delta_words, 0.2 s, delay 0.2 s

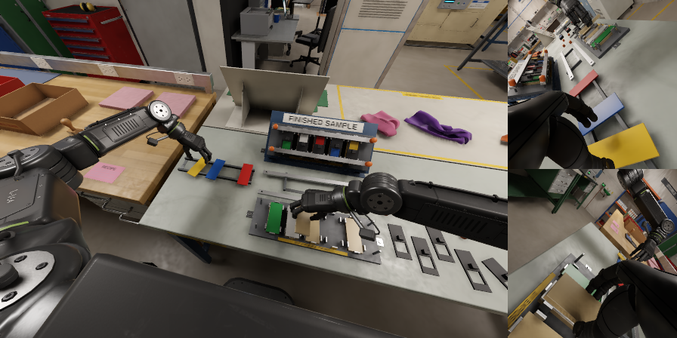R 144 472 197, -11 99 5, -97 -12 22, 35, tips 13 15 104, 20 62 105, 5 63 105, -8 34 48, -18 35 43. L -210 491 431, 0 100 0, -98 0 20, 50, tips 12 -8 105, 20 -71 106, 5 -71 105, -8 -34 55, -18 -32 50. Base. Camera 1426, 0 79 61, 100 0 0

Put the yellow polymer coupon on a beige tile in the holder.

R right 96 down 22 near 18 tipaway 1 tipleft 3 close 15t501516497i499492498m500492498r499501499l500500500 L right 0 open 1t500500500i500499500m500500500r500500500l500500500 B500500500
